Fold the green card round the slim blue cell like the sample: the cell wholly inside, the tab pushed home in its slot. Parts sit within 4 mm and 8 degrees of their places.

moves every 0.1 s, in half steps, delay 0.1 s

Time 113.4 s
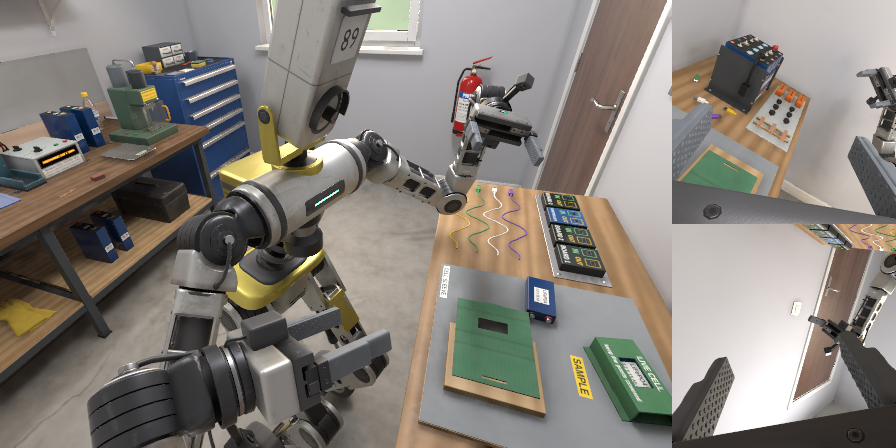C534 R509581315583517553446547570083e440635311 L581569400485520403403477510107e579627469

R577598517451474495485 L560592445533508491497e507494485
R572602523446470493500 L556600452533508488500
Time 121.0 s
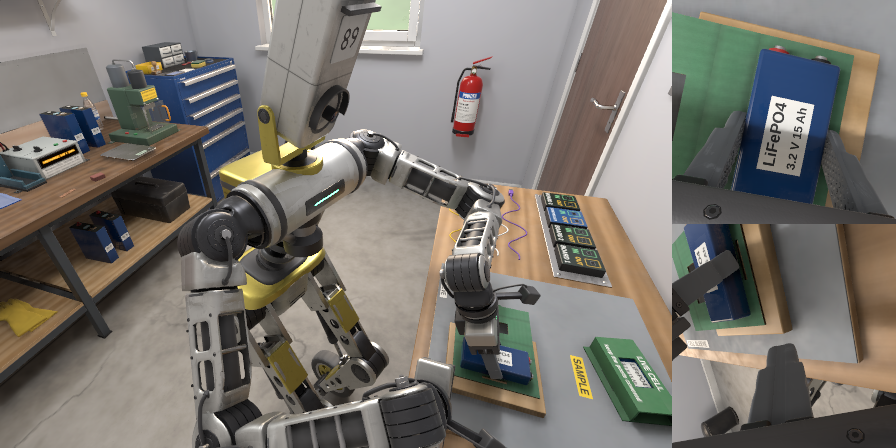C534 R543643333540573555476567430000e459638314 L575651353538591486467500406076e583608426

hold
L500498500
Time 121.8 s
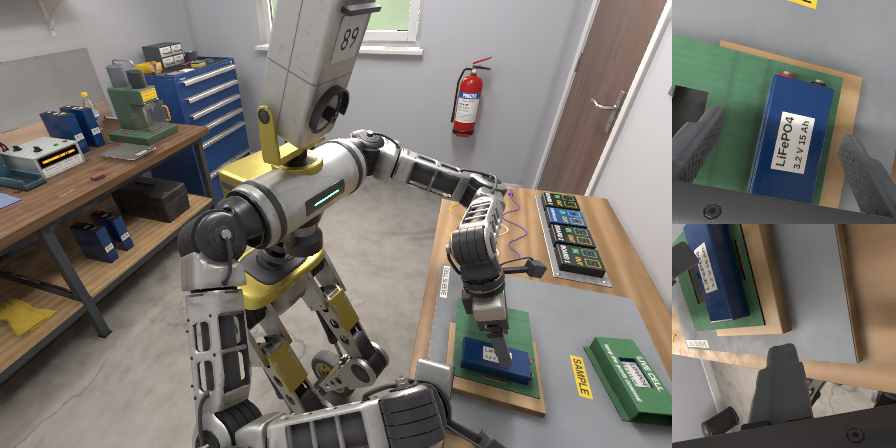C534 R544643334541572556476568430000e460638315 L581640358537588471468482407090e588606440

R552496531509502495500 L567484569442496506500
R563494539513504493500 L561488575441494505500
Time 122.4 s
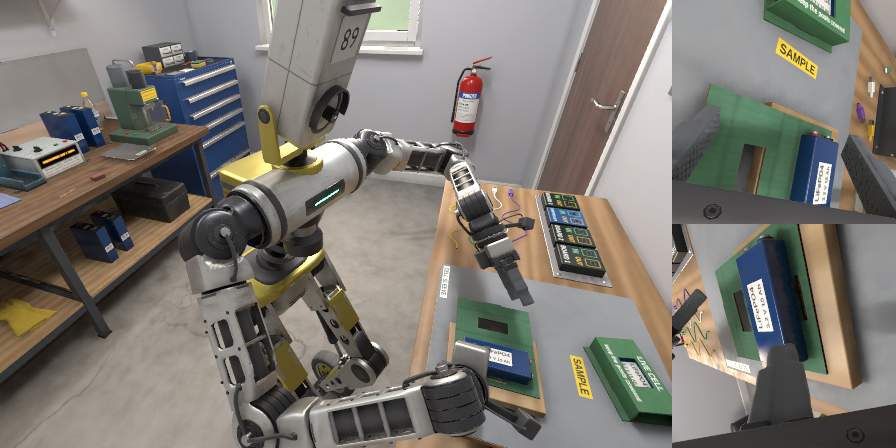C534 R564642346547561564479578441000e474640322 L596640381535561429476433430096e579607492

R543508525509504495500 L503540506
R522518515504502496500 L497534491
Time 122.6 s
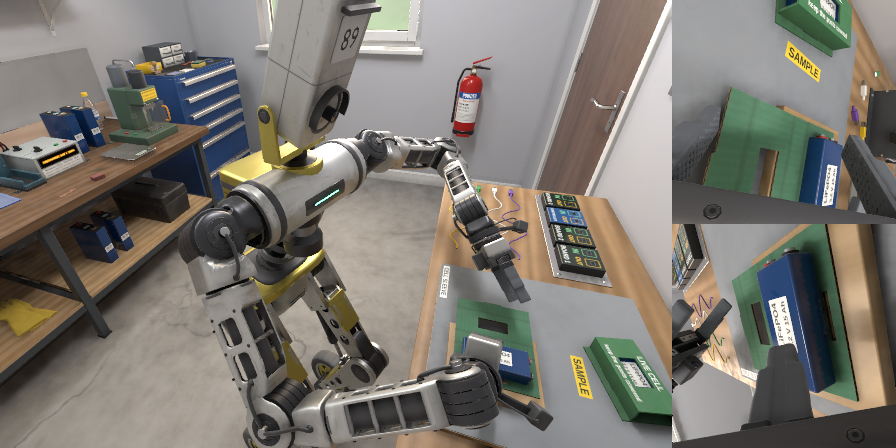C534 R569642349549558565480580444000e477640323 L596643382535558427476430433096e578607494

R508522506 L493520484
R504520501 L493508484
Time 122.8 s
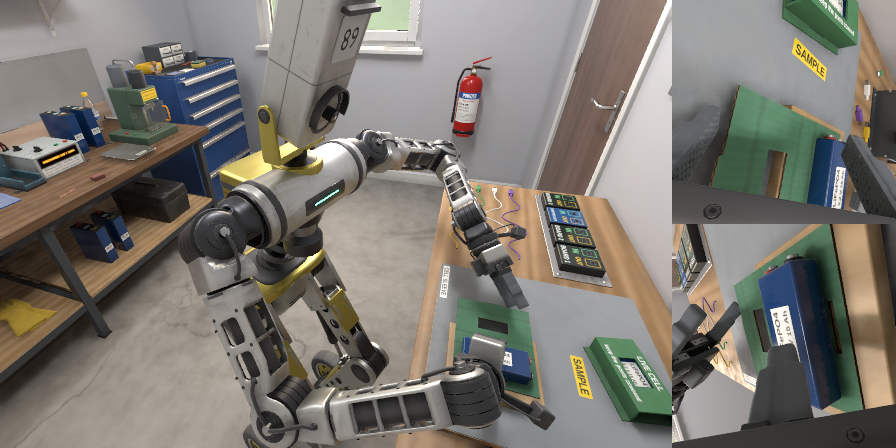C534 R570644350550557566481581445000e478641325 L596646381535558427476430433096e577609494

L497502489
L500500494499500501500
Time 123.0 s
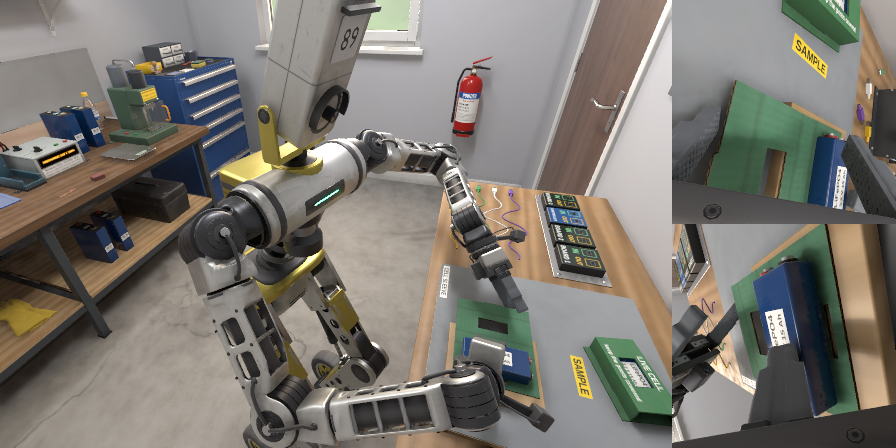C534 R571645350550556566481581445000e477642326 L595647379535558427476430433096e578610492

R500508500 Le503494500
hold
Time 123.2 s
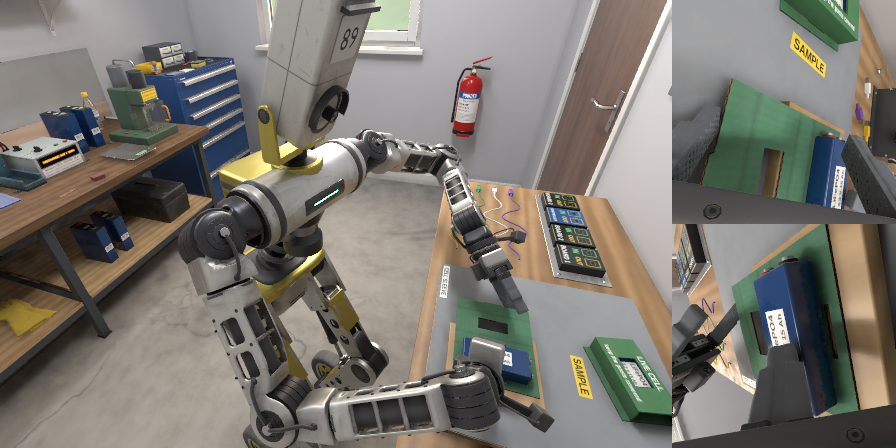C534 R571645350550556566481581445000e477642326 L595647379535558426477429433096e578611491

L500500500
L499498499
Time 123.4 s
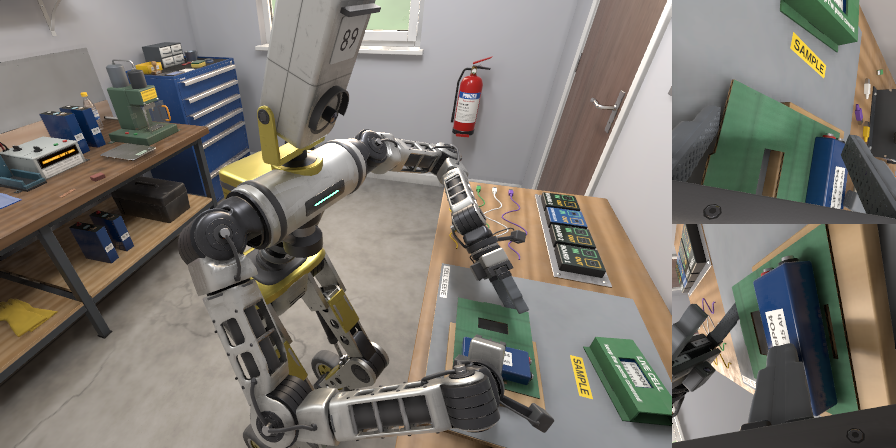C534 R571645350550556566481581445000e477642326 L595647379535558426477429433096e578610492

L500486500
L500470497
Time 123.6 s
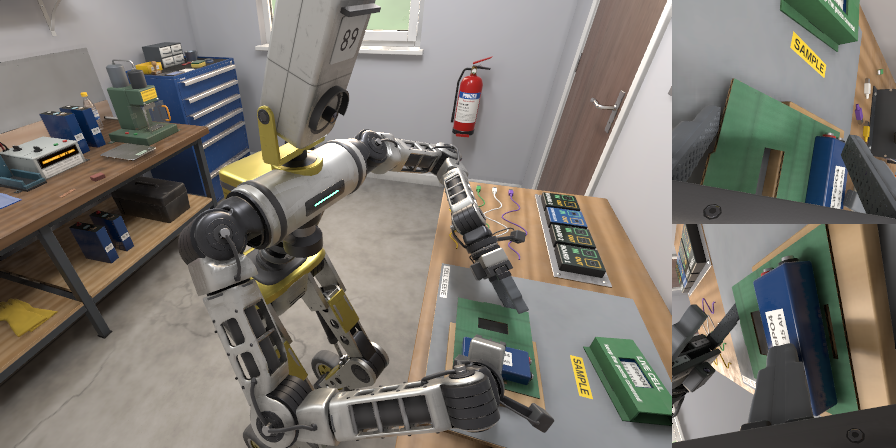C534 R571645350550556566481581445000e477642326 L595646379535558426477429433096e578610492

L500454494494504506500
L499442490490508513500
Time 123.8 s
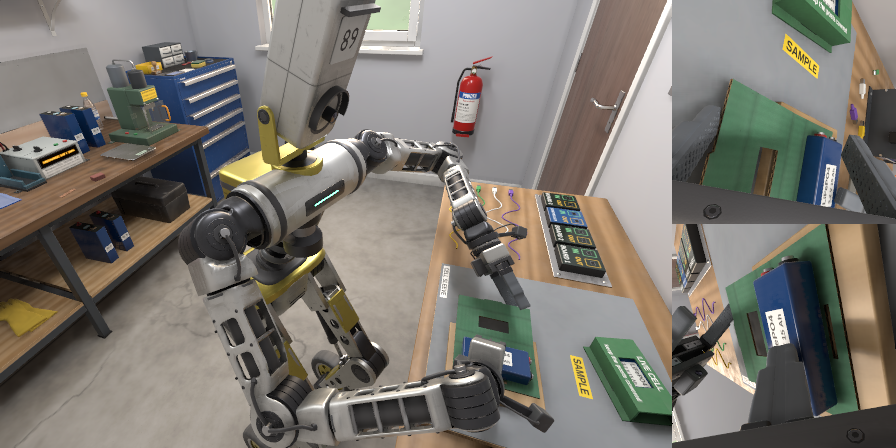C534 R571645350550556566481581445000e477642326 L595641379533557425477428435096e579608492

L496432482487512515500
L492428472484514515500
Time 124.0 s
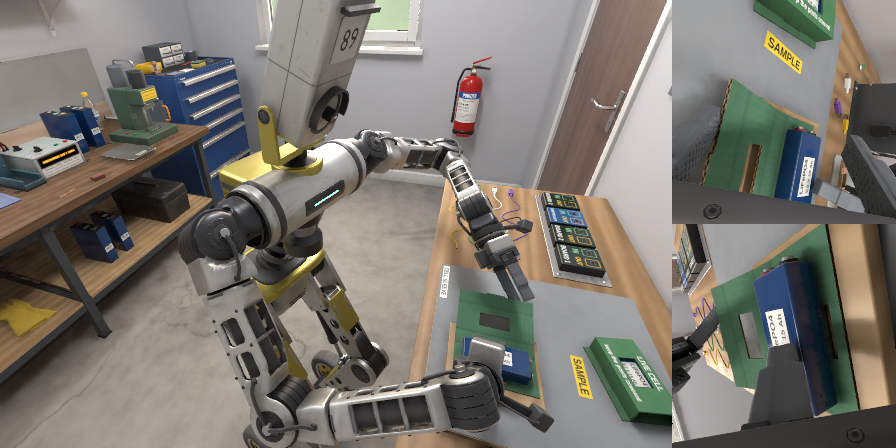C534 R571645350550556566481581445000e477642326 L594634377527556422479424439096e579605492

L487434457487514515500e517486475
L481444446493514515500
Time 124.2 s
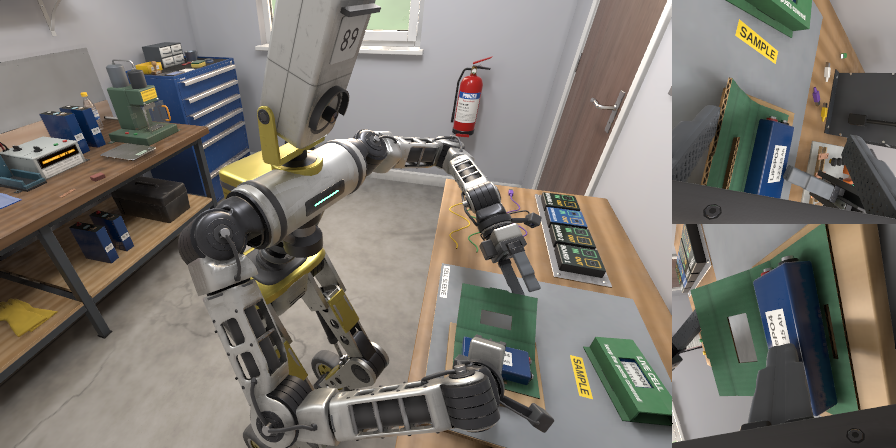C534 R571645350550556566481581445000e477642326 L593627373520553418480420444096e581604490

L479458437498516513500
L477472433501518513500
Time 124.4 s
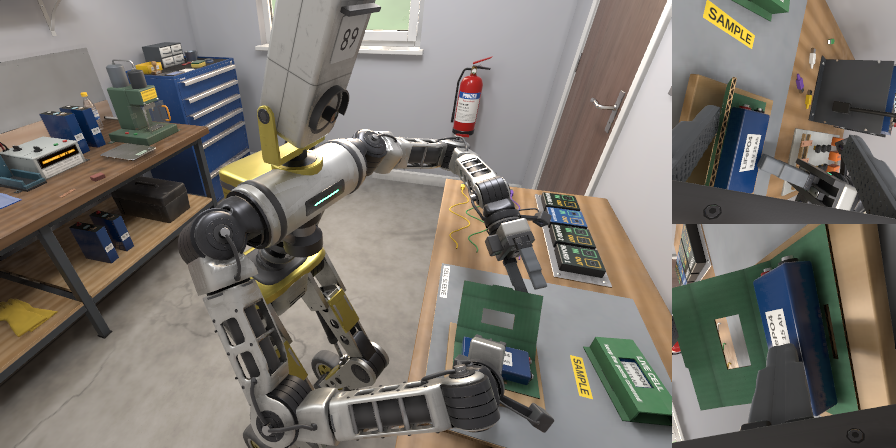C534 R571645350550556566481581445000e477642326 L591622367513553416481418445096e584604484

L479482432504522516500
L480488433505524517500
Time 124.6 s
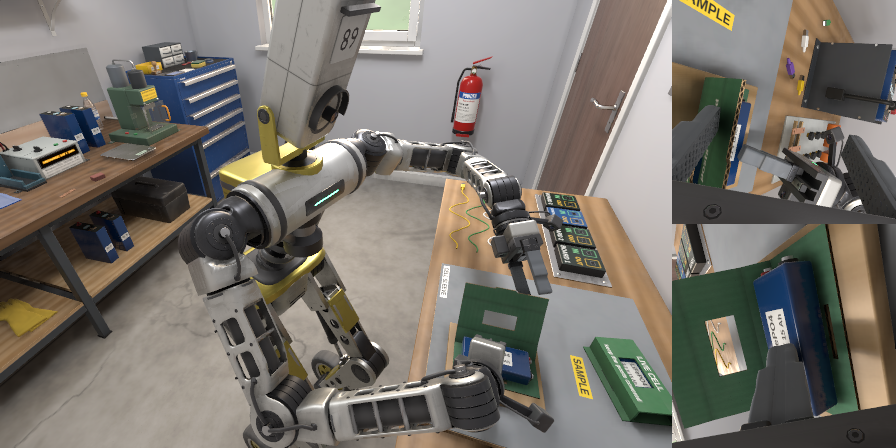C534 R571645350550556566481581445000e477642326 L588620360503555417481418445096e587605476

L480494433507526516500
L480502436507526516500
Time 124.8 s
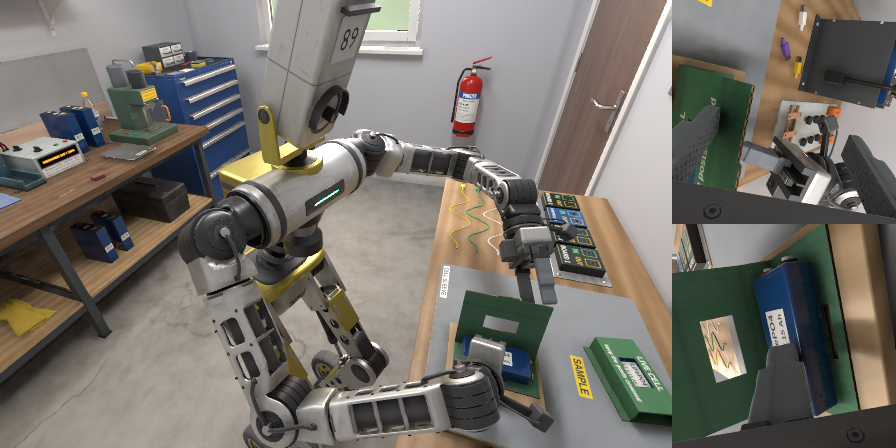C534 R571645350550556566481581445000e477642326 L586619353492557418481419445096e589605467

L481510443510520513500
L484516452511516509500
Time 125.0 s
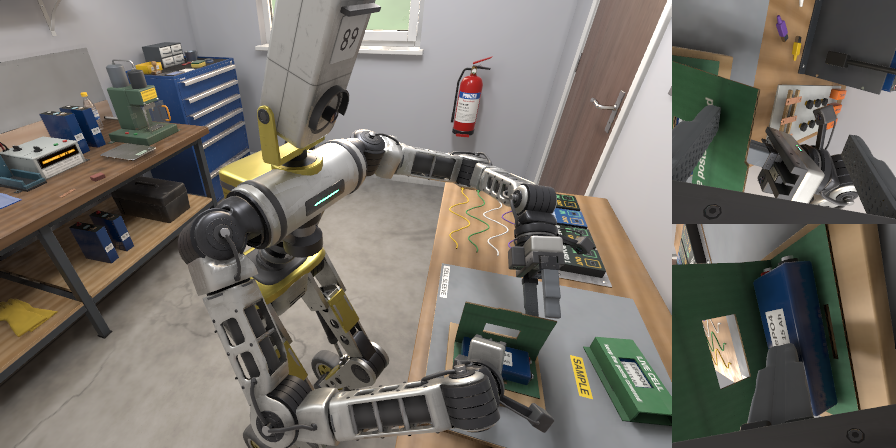C534 R571645350550556566481581445000e477642326 L585619348484558420481419445096e589606463

L485522456511512506500
L485528459513510504500
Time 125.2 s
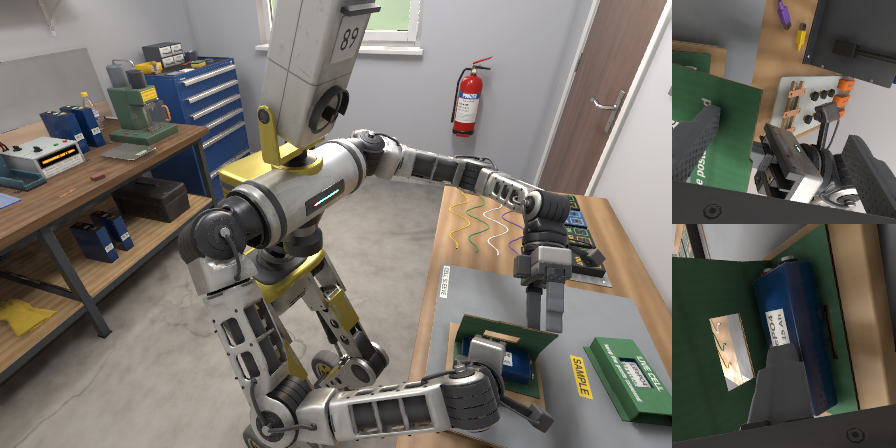C534 R571645350550556566481581445000e477642326 L582621342477562425479422441096e589606452

L488532467511504500500
R499506501 L491530476507500499500
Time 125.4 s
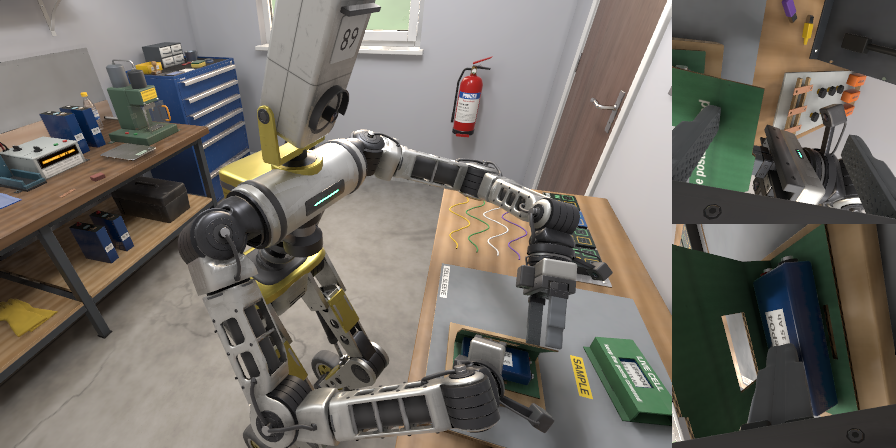C534 R571645350550556566481581445000e477642326 L581623339475565428478424439096e589606449

R499502501 L495522486504500499500
R497496497 L497514494
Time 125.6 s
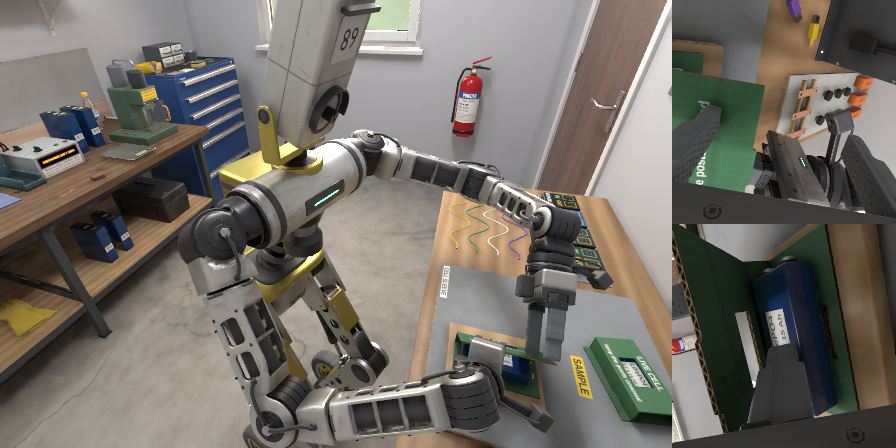C534 R571645350551556565481581445000e477642326 L581626337476567429478425437095e589606446

R493492484 L500508500
R488490467499500501500 L501508501
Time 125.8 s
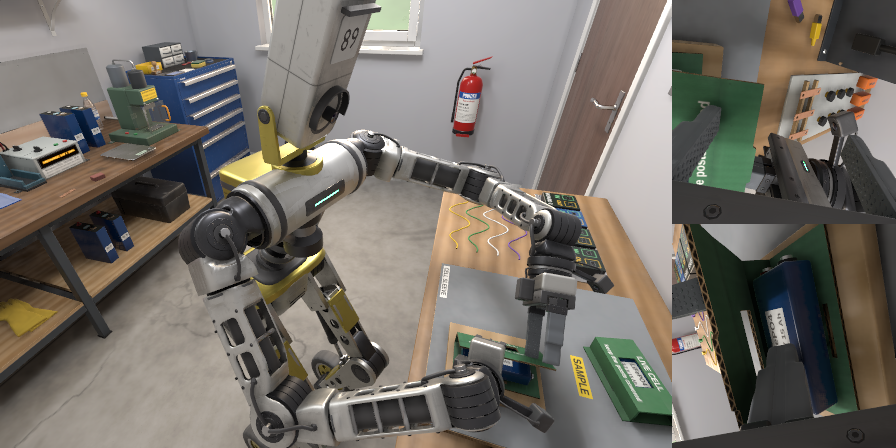C534 R570644349550557565481581445000e477641325 L580627336476567430477426437095e589606445

R478492449496500501500 L501512499
R471490439493500501500e485488476 L500516497
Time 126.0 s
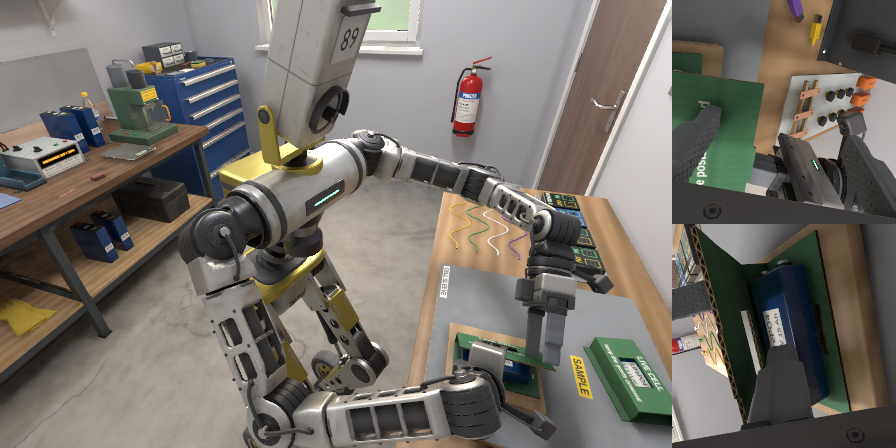C534 R569644345550557565481581444000e477641324 L580627336476567430477426437095e589606445

R469480444483500505500 L500518497
R468470461469500511510 L500518500
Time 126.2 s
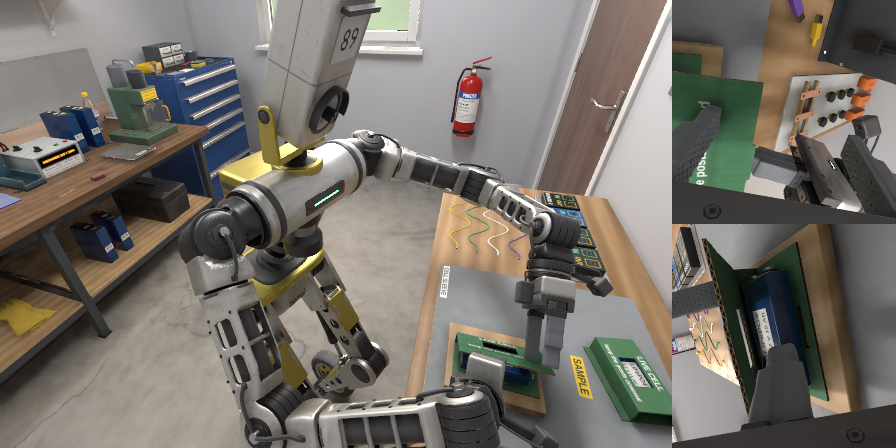C534 R564642337549562562479577439000e474638319 L580628335476567430477426437095e588607444

R471462487457500516509 L501518501
R476462509452500519520 L501518501
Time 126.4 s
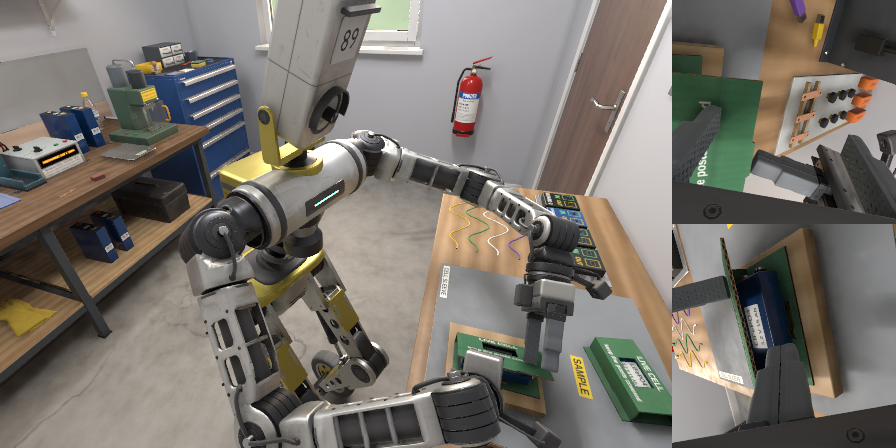C534 R562639335547570554477569431010e474636317 L580629335476567430477426437095e588607444

R487470529450498520500e539442474 L501520501501498501500
R495482544450498523540e550428477 L501520501
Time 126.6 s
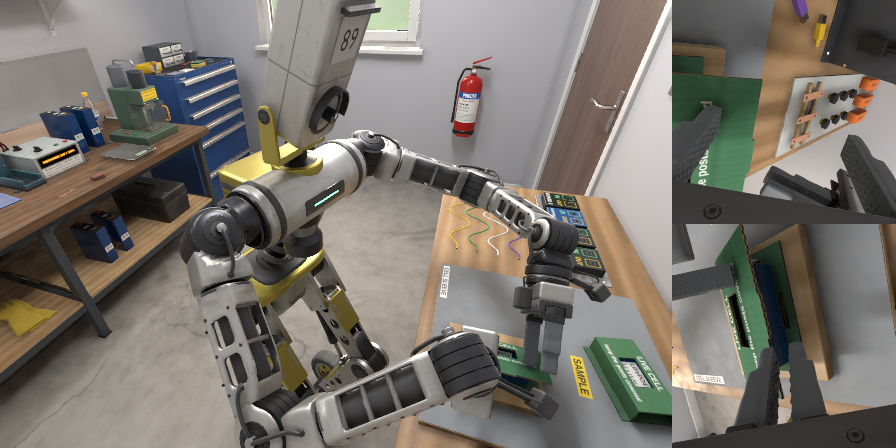C534 R560635337541582540472554420010e476631314 L580630335476567430477425437095e588608444

R502494554450498523540e560422487 L501518501
R506504558453498520540e566422500 L501514501
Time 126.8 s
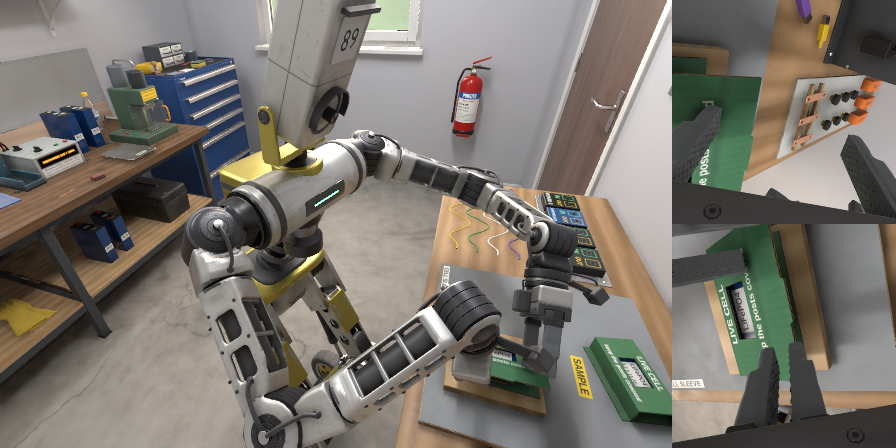C534 R559633342534591524469535412021e481624311 L580632334475567430478425437095e588609444

R510516554457498516540e561432508 L503510503
R510524545463500508540e553440515
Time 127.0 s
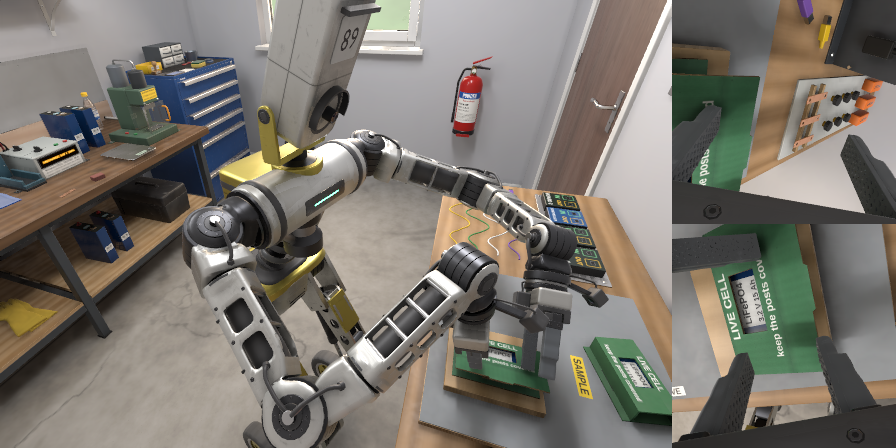C534 R561635349526596505468514406076e491612312 L580633334475567430478425437095e588609444

R509522533473500504500e536460515
R508516523482500501500e527474513
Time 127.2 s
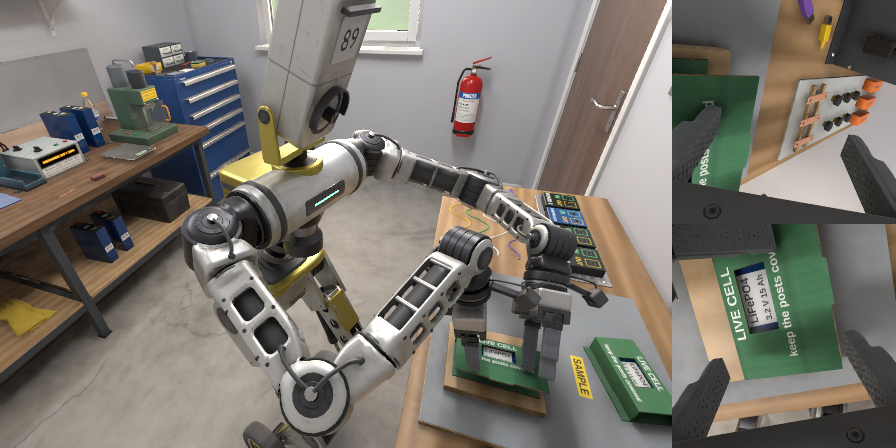C534 R561637353525597496467504406090e494609312 L580633334475567430478425437095e588609444

R505510511490500501500
hold
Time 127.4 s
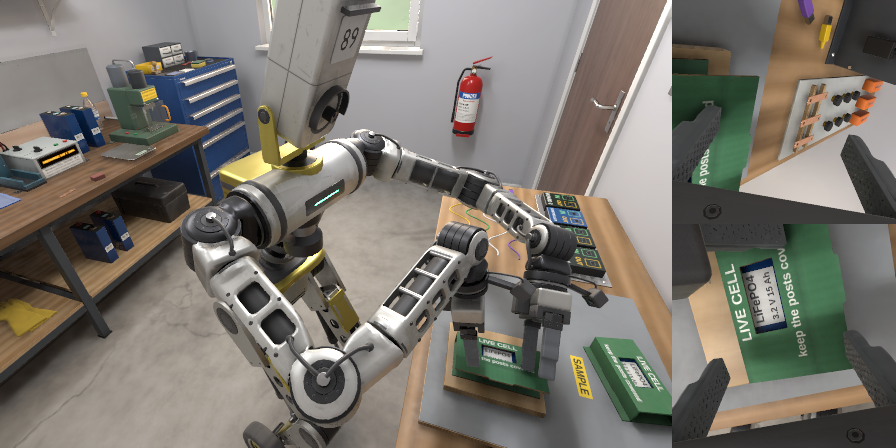C534 R562638355524597490467498406090e497606314 L580633334475567430478425437095e588609444

hold
hold
R500514500
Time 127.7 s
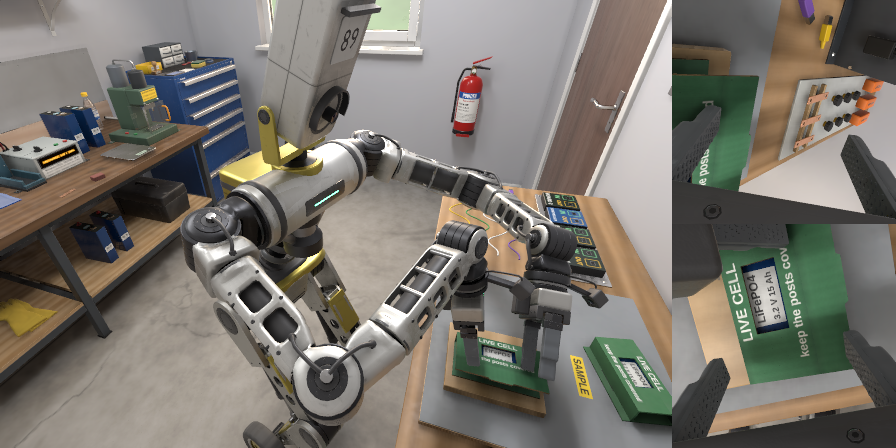C534 R562638355524597490467498406090e497606314 L580633334475567430478426437095e588609444

R500526500
R500536500
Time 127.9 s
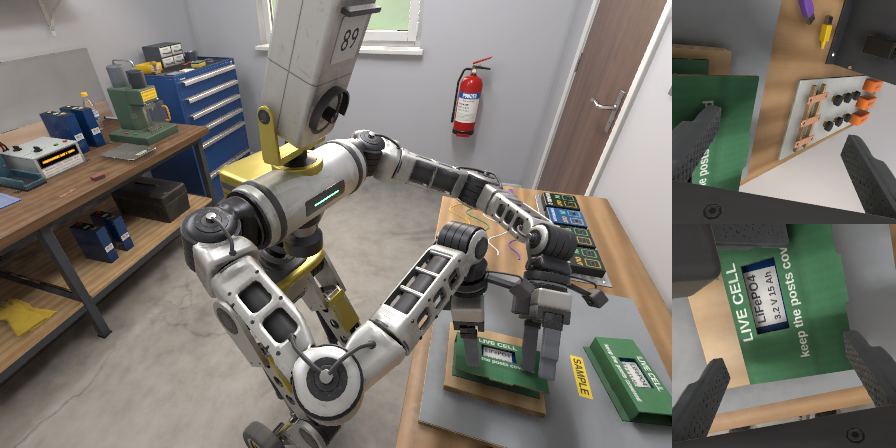C534 R562639355524597490467498406090e497606314 L580633334475567430478426437095e588609444

R500538500
R500540500
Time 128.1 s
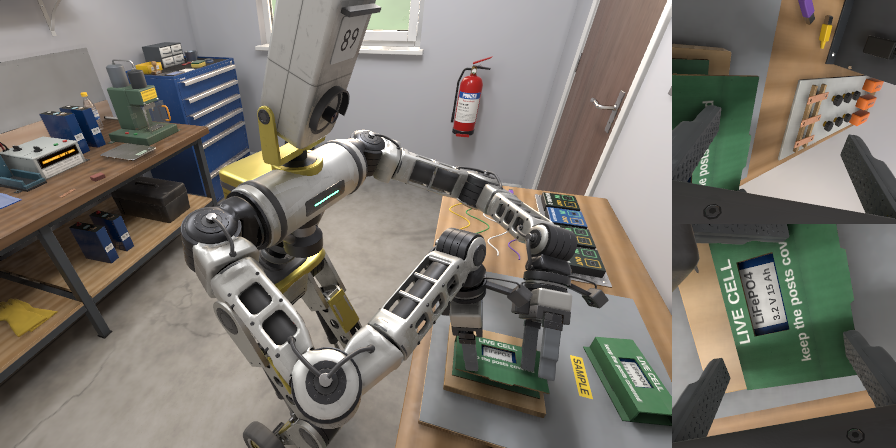C534 R562643355524597490467498406090e497608314 L580633334475567430478426437096e588609444

R499540499
R499534499
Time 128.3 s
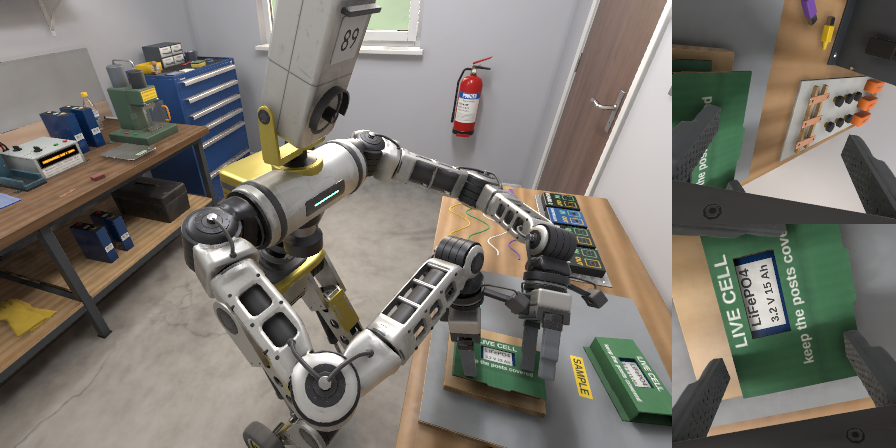C534 R562648355524597490467498405090e496610314 L580633335476567430478426437096e588609444

R499536499
R499532499
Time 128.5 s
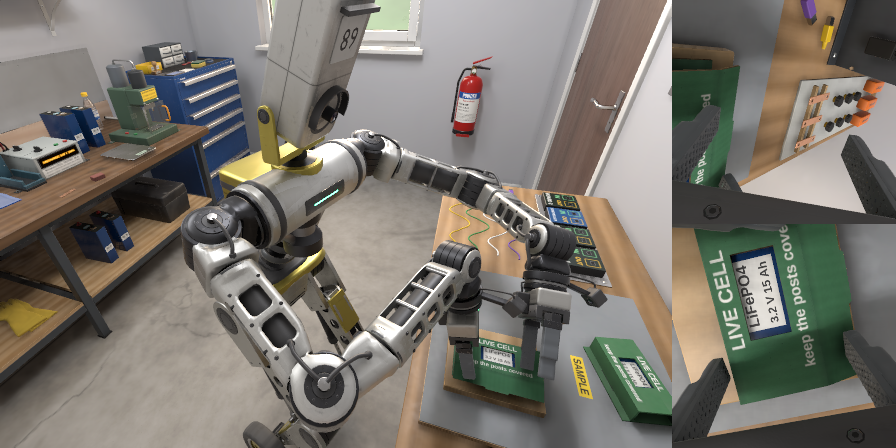C534 R562650355524596489467497405091e495611315 L580633335476567430478426437096e588609444

R499522501
R501508507503500500500
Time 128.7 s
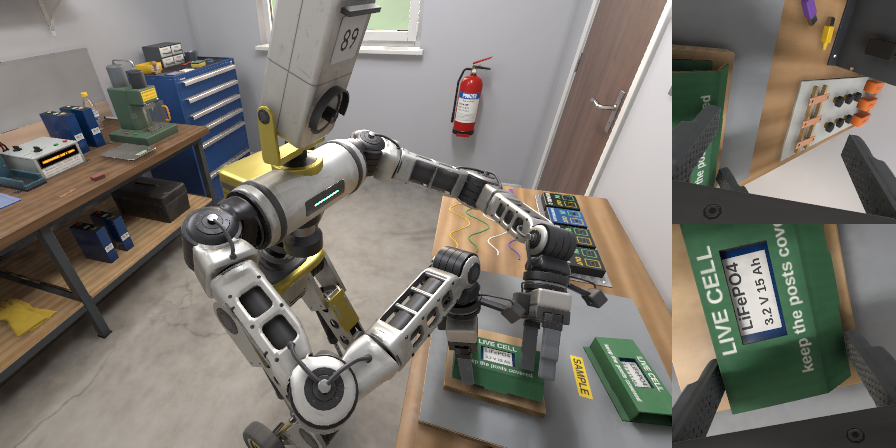C534 R562652354524596488467497406091e495612315 L580634335476567430478426437096e588609444

R503500509499500501490
R504496510496500501500 L500500500
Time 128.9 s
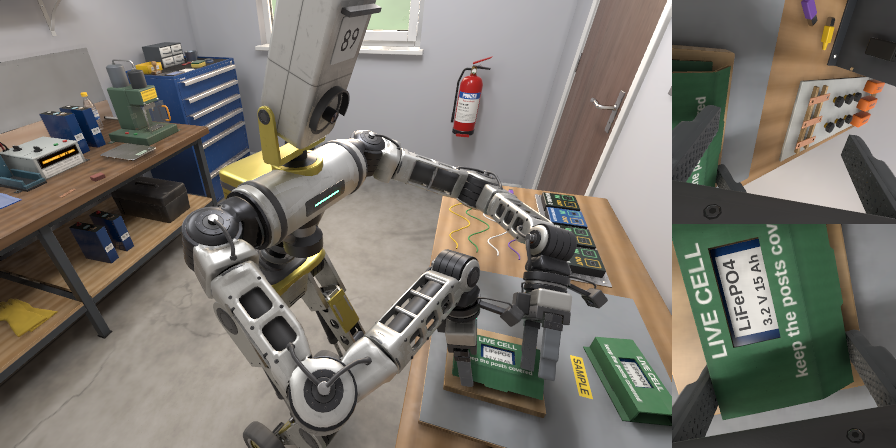C534 R562653354524597489467497406092e495612315 L580633335476567430478426437096e588609444

R504494510494500503490
R503496509496500501490
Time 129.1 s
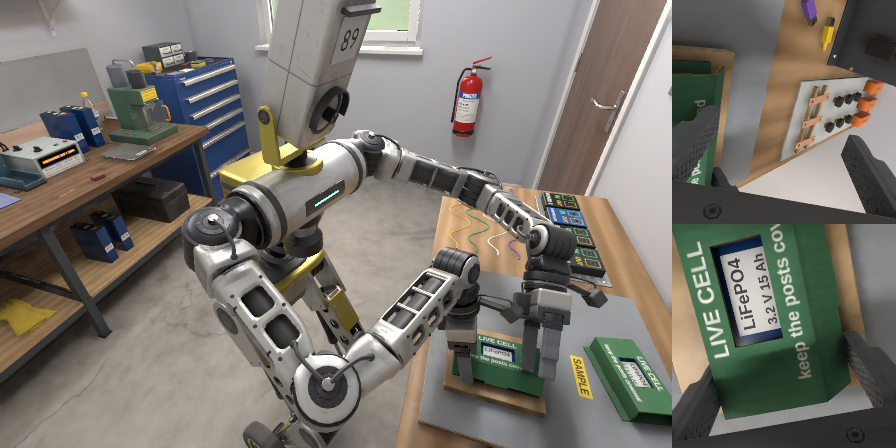C534 R562653355523597487467495406087e496612316 L580633335476567430478426437096e588609444

R503496506497498500490
R501496504497498500500
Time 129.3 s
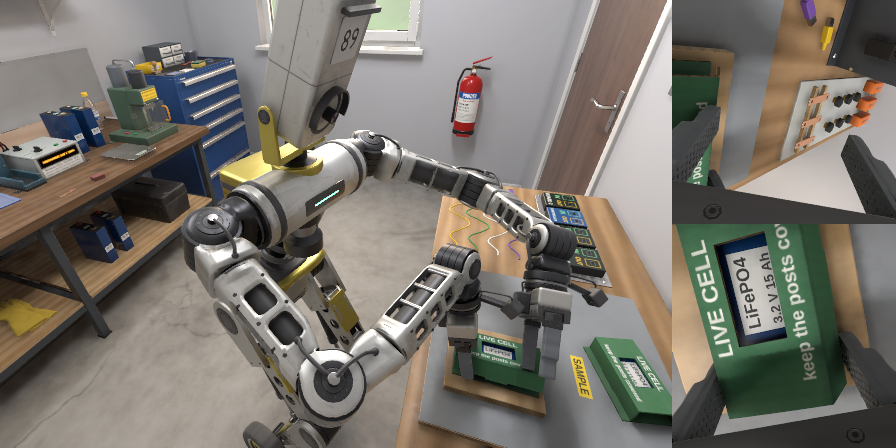C534 R563653356522596485467493406081e498611317 L580633335476567430478426437096e588609444

hold
hold
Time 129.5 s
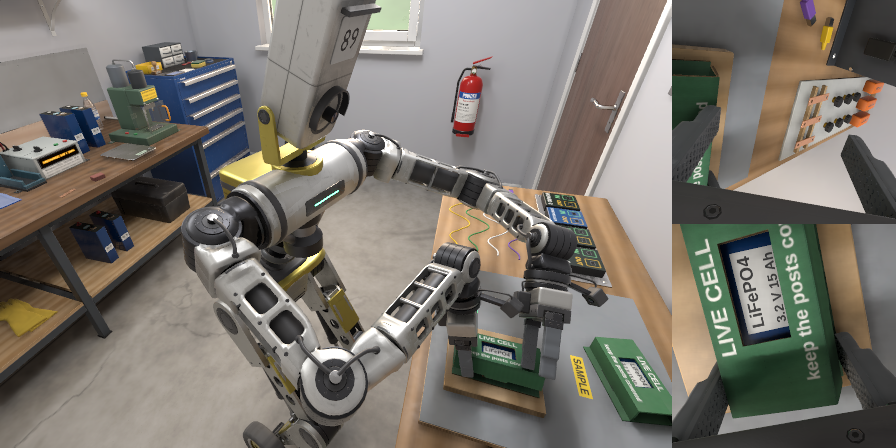C534 R563653357522596484467492406077e498611317 L580633335476567430478426436096e588609444

R500498500501498499490
R500498500501498499490
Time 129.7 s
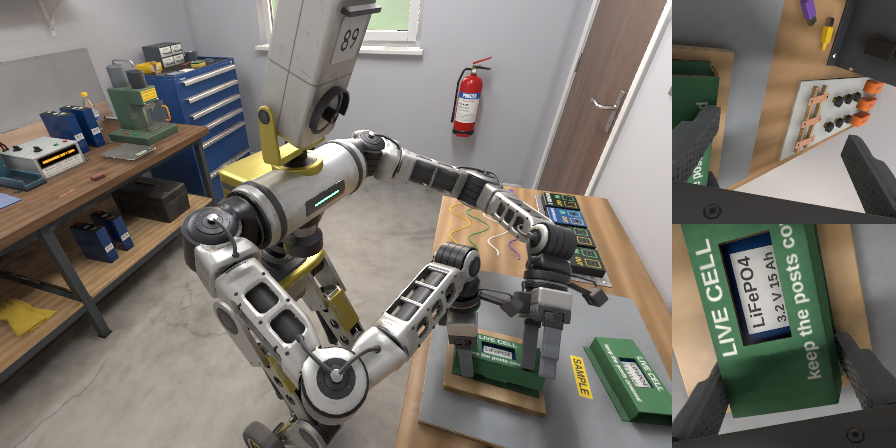C534 R563653357522596484467492406077e498611317 L580633335476567430478426436096e588609444

R500500497500500500494
hold
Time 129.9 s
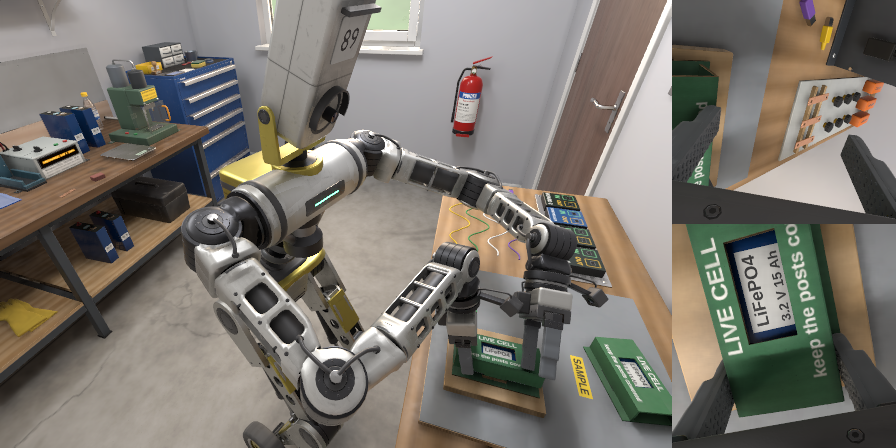C534 R563653357522596485468493406069e498611317 L580633335476567430478426437095e588609444

hold
hold
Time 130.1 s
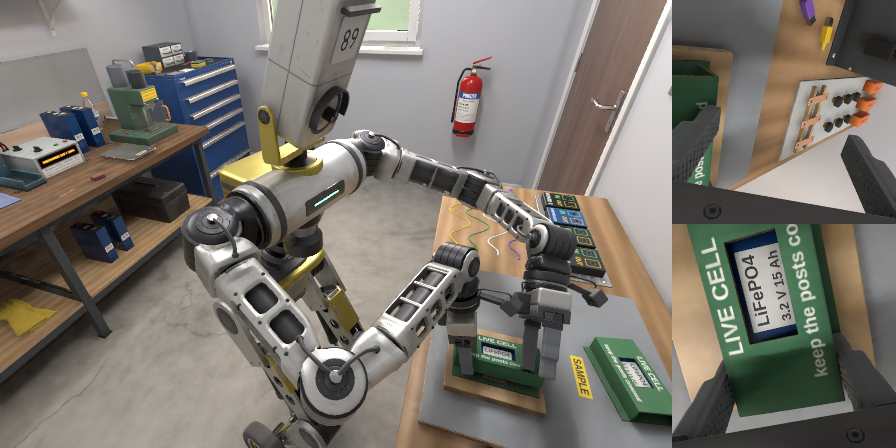C534 R563653357522596485468492406069e498611317 L580633335476567430478426437095e588609444

L500510500
L499514499
L499520499
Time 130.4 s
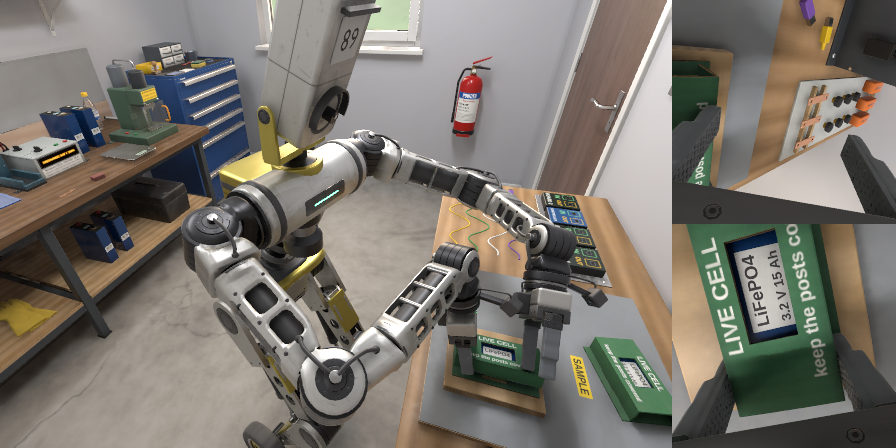C534 R563653357522596485468493406069e498611317 L580634334476567430478426437095e588610444

L499522496
L499524496
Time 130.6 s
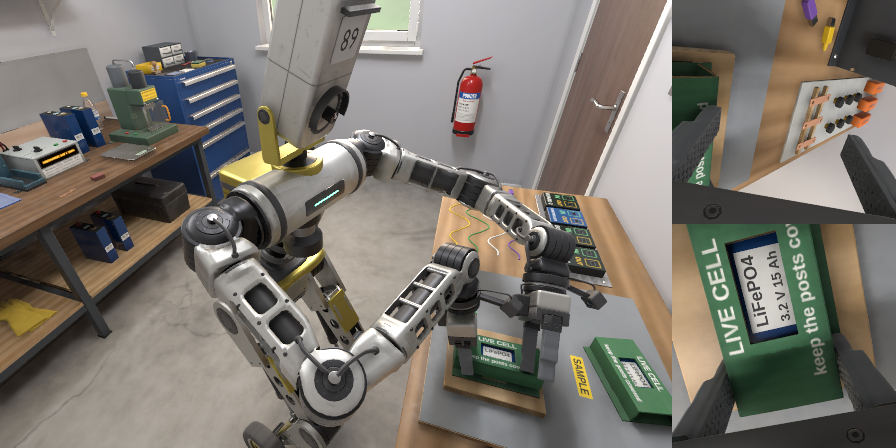C534 R563653357522596485468493406069e498611317 L580635334476567430478426437095e588610444

R500498500 L499522496
L497526494
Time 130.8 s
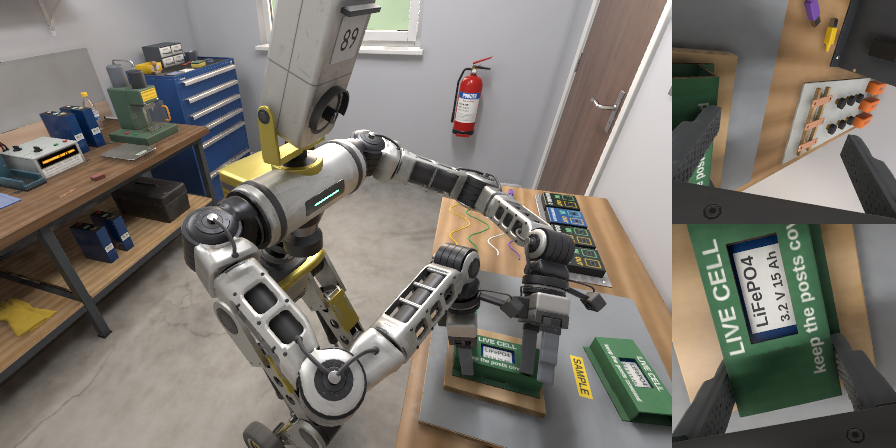C534 R563653357522596485468493406069e498611317 L580635334476567430478426437094e587610444

L497528494
L497528494
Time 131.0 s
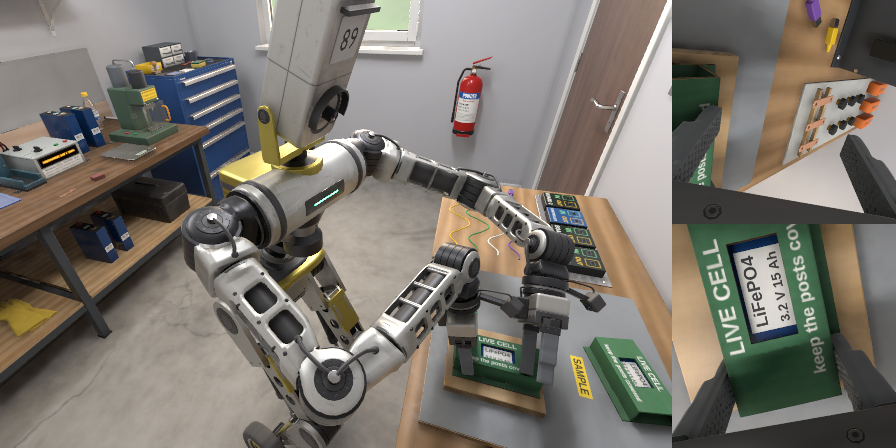C534 R563653357522596485468493406069e498611317 L580636334476567430478426436093e587610444

hold
hold
R500500500499502501518
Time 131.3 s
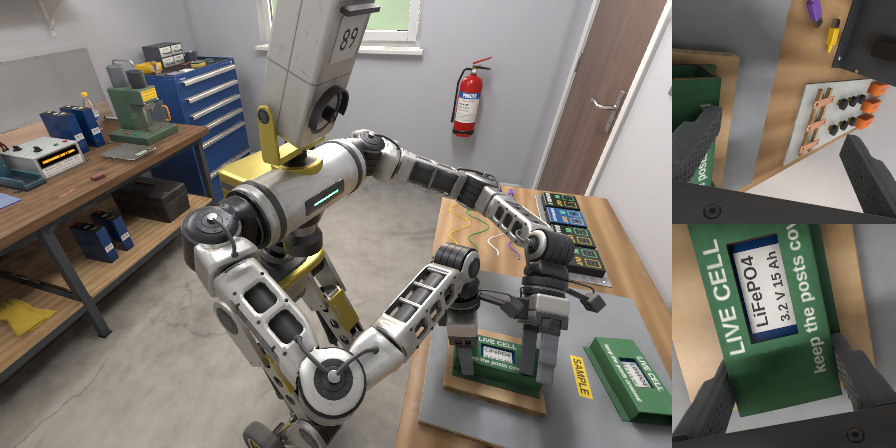C534 R563653357522596485468493406069e498611317 L580636334476568430478426436093e587610443

hold
hold
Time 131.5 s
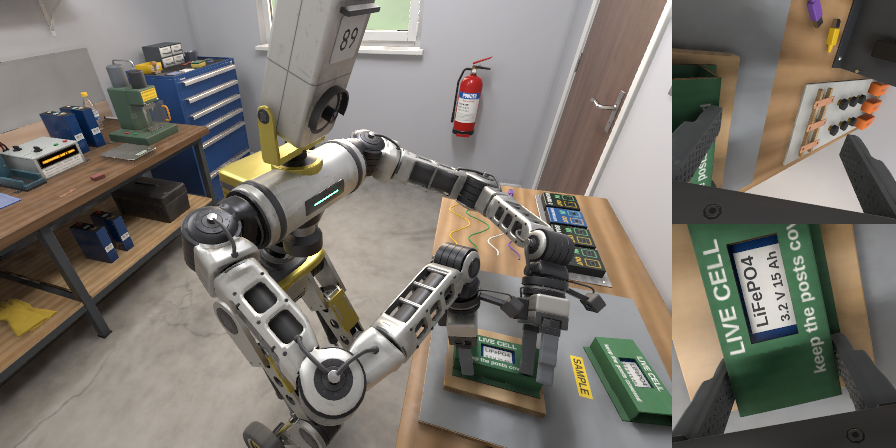C534 R563652357522596485468493406085e498611317 L580636334476568430478426436093e587610443

R501502499
R501494499 L497518494
